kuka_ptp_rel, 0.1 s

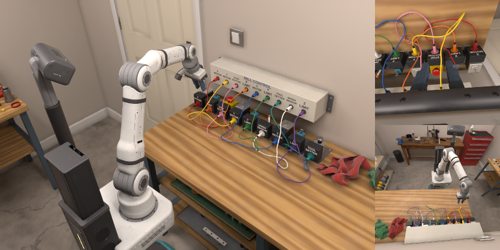R joints -16 16 90 -6 57 20, 622 138 247, 31 0 -95, 3 100 0, 30. Torso joints 382. Base. Camera -434 -910 1110, 54 60 -59, 69 -71 -9

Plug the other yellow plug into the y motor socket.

PTP_REL {A1 -0.70, A2 -2.53, A3 2.18, A4 0.35, A5 1.85, A6 0.53}
